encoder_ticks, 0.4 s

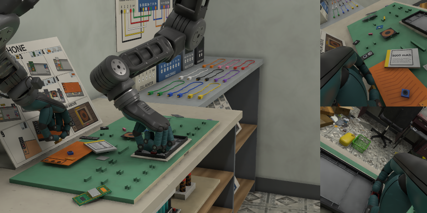R joints 19 22 -84 101 58 -90 -100, 110 -30 18, 0 -5 -100, -100 2 0, 2, tips 18 34 106, 19 58 108, 6 45 64, -10 42 58. L joints 41 31 -83 87 87 -50 -50, 346 20 39, -23 2 -97, 8 100 0, 4, tips 17 -33 106, 18 -59 108, 6 -45 64, -10 -42 57. Torso joints 533. Base. Camera -336 1023 419, 37 -90 -24, -93 -38 -1
2267,2304,1095,3197,2706,1021,909,2,18,34,106,19,58,108,6,45,64,-10,42,58,2515,2401,1100,3032,3042,1480,1477,4,17,-33,106,18,-59,108,6,-45,64,-10,-42,57,533,0,0,2048

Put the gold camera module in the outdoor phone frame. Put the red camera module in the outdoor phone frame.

2266,2303,1095,3194,2706,1023,908,7,18,31,106,18,61,108,6,45,64,-10,41,58,2515,2401,1100,3033,3042,1480,1477,0,18,-37,104,19,-56,106,6,-45,64,-10,-41,58,533,0,0,2048
